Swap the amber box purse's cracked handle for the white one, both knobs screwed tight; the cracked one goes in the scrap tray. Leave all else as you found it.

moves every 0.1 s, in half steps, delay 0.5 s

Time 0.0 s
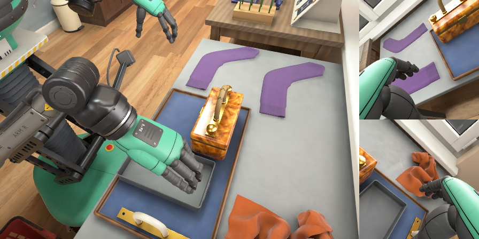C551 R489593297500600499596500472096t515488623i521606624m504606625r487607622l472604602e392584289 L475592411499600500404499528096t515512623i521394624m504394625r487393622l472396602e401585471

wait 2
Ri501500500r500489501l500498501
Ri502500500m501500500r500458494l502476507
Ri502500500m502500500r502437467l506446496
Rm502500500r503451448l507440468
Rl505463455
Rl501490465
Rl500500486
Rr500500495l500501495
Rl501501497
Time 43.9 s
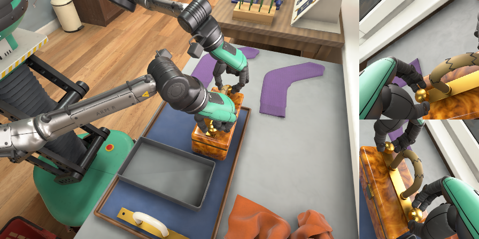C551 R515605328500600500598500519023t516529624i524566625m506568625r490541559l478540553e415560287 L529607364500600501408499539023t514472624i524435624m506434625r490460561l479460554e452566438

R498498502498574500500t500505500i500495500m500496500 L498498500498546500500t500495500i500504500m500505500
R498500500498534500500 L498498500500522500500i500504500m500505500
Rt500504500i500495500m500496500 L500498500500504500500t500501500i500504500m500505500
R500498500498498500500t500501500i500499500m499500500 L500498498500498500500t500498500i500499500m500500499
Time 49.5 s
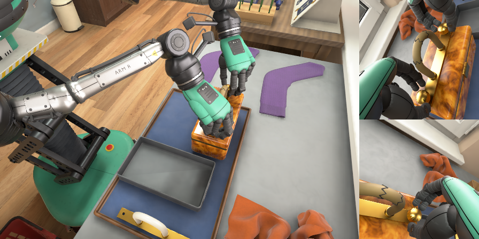C551 R516605328500600501564500423025t515527624i524567625m506567625r491540566l479539559e423559305 L530607364500600500474500597026t515474625i523432626m506433626r491460566l479461559e456560434

R500500500500470500500t502520493i499491497m499492497 L500498500500482500500t502478494i499509498m499509497l501500497
R500498500500432500500t502518494i499490497r500500497l501500497 L500498498500462500500t502480494r500500497
R500498500500400500500t502518494i498489497m500491497r500500497 L500498498500434500500i499508498m499510496r500500497l501499498
R498498500500386500500l500500498 L498500498500412500500l500500498
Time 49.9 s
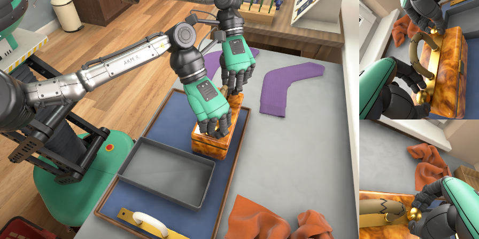C551 R515605328500600500562500422021t515529624i524565625m507565625r490540566l479539559e424558307 L529607364500600500474500597021t515473624i523436625m506436625r490460566l479461559e456559433

R498498500502386500500r499500497l500500498e470492430 L498500498500396500500r499500497l500500498
R498498500502392500500t501518494l500500498 L500500500500390500500l500500498
R500498500502404500500i499490497r500501497l500501498 L500500500500386500500r500499497l500499498
R500498500502418500500 L500500500500384498500
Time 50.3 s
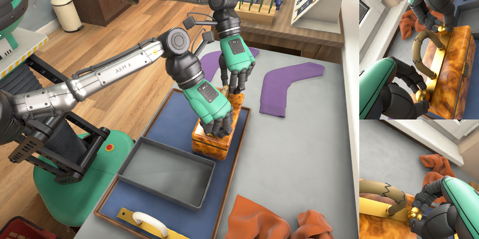C551 R515605328500600499592500461017t515532624i524564625m506563624r491540561l479540555e420560297 L529607364500600500445499583017t514469624i523439625m506437625r491460561l479460555e454562438

R502498500502442500500t500509498i499495499m500496499r500500499 L498498500500406498500t501490497i499504499m500505498r500500499
R500498500502468498500t500501500i499500500m500501500r500499501l500499501 L498498500502446500500t500501500i500501500m500501500r500501501l500501501
R500498500500502498500t500499500i499501500 L498500500502504502500i500499500m500499500e505494503
R498500500500538500500i500502500m500502500 L498500500502564502500t500501500i500498500m500499500e503490546
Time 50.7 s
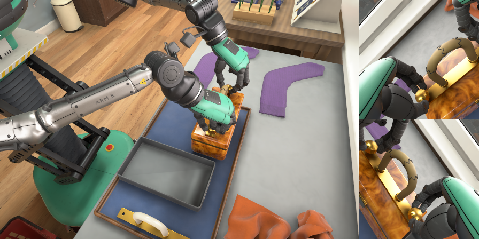C551 R515605328499600499595501531017t516532624i524564625m506563624r490540558l479540553e416558286 L529607364499600499403499523016t514469624i523439625m506437625r490459558l479460553e452566437

R498500502500568502500t500499500i500502500m500502500 L498500502502602500500t501502500i500497500m500498500
R498500502500588502500t500498500i500503500m500503500 L500498502500616500500t500503500i500497500m500498500
R500500502500600500500t500494500i500505500m500506500r500500503l500500502 L500498502500614500500t500506500i500494500m500494500r500500502l500500502
R500500500498610500500t500494500m500505500l500500504 L502498502498612500500i500494500l501501502
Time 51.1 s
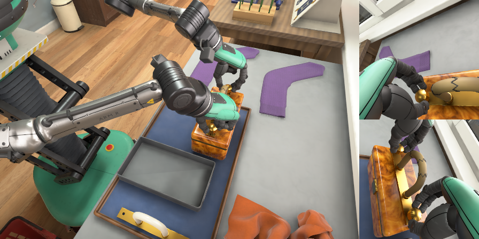C551 R515605328500600500588500547020t516530624i523565625m506564625r490539559l478540553e416557286 L529606364500600500400500495019t514471624i523438625m505436625r490460559l478460553e452567430

R502500500498616500500t500498500i501500500m500500501e536498573 L502498500498602498500t501500500i500498500m501499500r500499504l501501503
R502498502498618500500t500501500i500498500m500498500r500500502l501500503 L502498500498586498500
R500498502498598498500t500505500i500496500m500496500r500501504l501500503 L500496500498562500500t501495500i500504500m501505500r500500505l500500504
R496498503498558500500t500505500i500495500m500495500 L500498500498536500500t500495500i500504500m500505500
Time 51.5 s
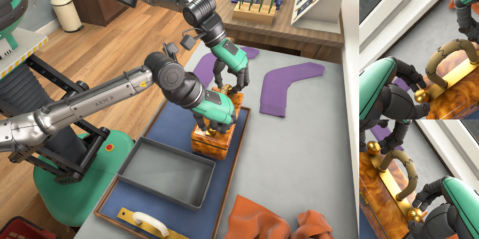C551 R515605328500600501599500485029t515525624i523570625m506570625r491539561l478539555e416559288 L529607364499600501428499569029t514476624i523432625m505431625r490460560l478461555e453564440

Rt500504500i500495500m500495500 Lt500501500i500504500m500505500
R500498498498506502500t500501500i500498500m500498500 L498498498500504500500t500501500i500504500m500504500
Rt500505499i500498499m500498499l500500499 Lt500495499i500501500m500501499r499500499
Rt501513496i499494498m500495497r499500497l500500497 L500500500t501486497i500503499m500504498r500500497l500499498
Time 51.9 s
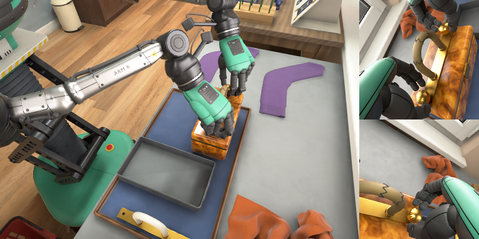C551 R516605329501600501565500424026t515527624i524567625m506568625r491540565l479539559e423559304 L529607364500600500473500596026t515474624i523433625m507433625r491460565l479462559e456559435

Rt502520493i499491497m499491496 Lt502479494i499507498m499507497r500500497l501500497
Rr500500497l501500497 Lt502479494i499507498m499508497r500500497l501500497
Ri498490497m500491497r500500497l501501498 Li499507498m499509497r500500497l501499497
Rm500491497l501501498 Lt501487497i500504499m500507498r500500497l501500497
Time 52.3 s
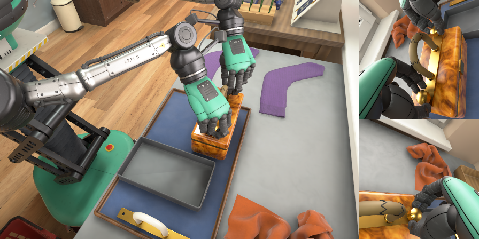C551 R515605328500600500561501420021t515529624i524564625m506564625r491540566l479539560e425558308 L529606364500600500477500597023t515475624i523437625m506437625r490460566l479461560e457559433

R500498500500482500500r500500497l500500498 L500498498500490500500t501484495i499505498m500508497r500500497l500500498
R500496500500440500500l500500498 L500496500500464500500t501482494i499506498m500509496r500500497l500500498
R498496500500402500500r500501497l500500498e463510407 L500496500500436500500t501480494m500510496l500500498
R498494498502384500500 L498496500500412500500t501483495i499505499m500509497r500499498l500499498
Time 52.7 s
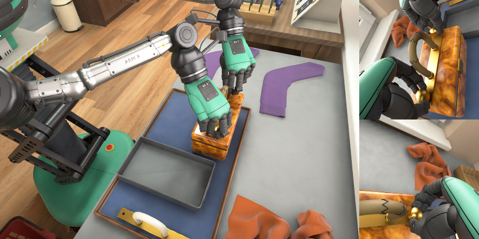C551 R515605328500600500561500421017t516532623i524564625m506563624r490540561l479540556e425558308 L529607364500600500477500597017t516470624i523439625m506437625r490460562l479460556e457559433

R498494498502382500500t501518494i499490497r500501498l500501498 L498496500500398500500t502481494i499506498m500510496
R498496500502388498500 L498496500498390500500r499499499l500499499
R498496500502400498500 L500496500500386498500r499499499l500499499
R500496498502416498500t500518494r499501499l500501499 L500498498500386498500
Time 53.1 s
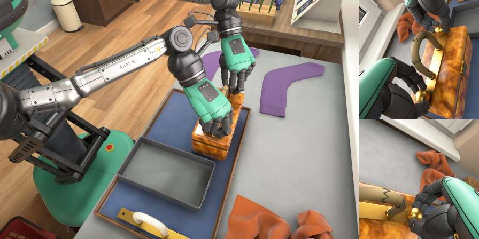C551 R515605328499600499589500455017t516532623i523564625m506563625r490541558l479540553e421559298 L530607364500600500450499586017t515470624i523439624m506437625r491460558l479461553e455561438

R502498498502434500500t500512497i499494499m500494498r500501499 L500498498500398500500t501488496i499504498m499507497
R502500498502460500500t500503500i500499500m500499500r500500501l500499500 L500498500500434500500t500497500i500501500m500502500
R500500500502490500500t501500500i500501500m500501500r500499501l500499501 L500500500502484500500t500501500i500499500m500499500r500501501l500501501
R498500500500528500500t501499500i500502500m500501500 L498500502502546500500t501501500i500498500m500499500e504492536
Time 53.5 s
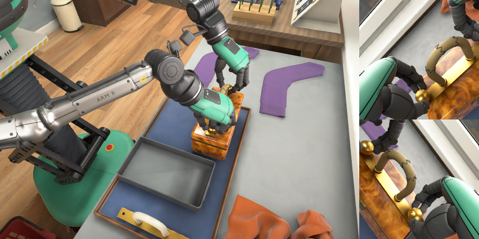C551 R515605329499600499598501519017t516532623i524564625m506563625r490541557l478541552e416558287 L529606364499600500408499538017t515470624i523439624m507437625r490459557l478459552e452565439

R498500502500558500500t501499499i500502499m500502499 L498500502502592502500t501501500i500498500m500498500
R498500502500582500500t500498500i500502500m500502500e500504502 L500500502502614500500t500502500i500497501m500498500
R500500502500596500500t500498500i500502500m500502500 L500498500500614500500t500503500m500497500
R500498502500610500500r500500501 L500498502498596498500i500498500m500498500
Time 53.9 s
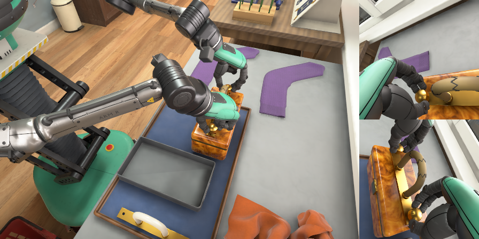C551 R515605328500600500588500547020t515530624i524565625m506564625r490541557l478541552e416557287 L530606364500600499400500496020t514472624i523438624m506436625r490459557l478459552e452567430

R500500502500608500500t499502500i500498500m500497500r500499509l501498508 L502496502498574498500t500495500i500502500m500504500r500500508l501501507
R500498502498572500500t499504500i500496500m500496500 L500498502498544500500t501495500i500501500m500502500
R500498500498532500500r500500506 L500498500498520500500t501489497i500505499m500505498r500499504l501500504
R500498498498506500500t501500500i500501500m501500500 Lt501483495i499507498m500506497r500499498l500499498
